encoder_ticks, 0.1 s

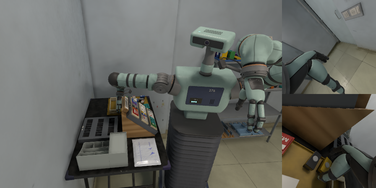R joints -16 89 -123 87 50 115 -36, -141 -558 35, 0 0 -100, 100 -6 0, 55, tips 13 6 105, 18 73 106, 4 73 105. L joints 135 40 -83 74 127 -105 97, 534 -6 502, 0 0 -100, -100 0 0, 81, tips 13 10 103, 18 -89 104, 3 -90 105. Torso joints 222. Base. Camera 956 -258 783, -88 -10 -47, -12 99 1
1865,3065,651,3040,2622,3360,1634,55,13,6,105,18,73,106,4,73,105,3586,2498,1109,2889,3494,856,3151,81,13,10,103,18,-89,104,3,-90,105,222,0,0,2048

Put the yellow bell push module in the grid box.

1862,3065,652,3038,2618,3362,1631,47,13,10,105,18,69,106,4,68,105,3586,2498,1109,2889,3494,856,3151,81,13,10,103,18,-89,104,3,-90,105,222,0,0,2048
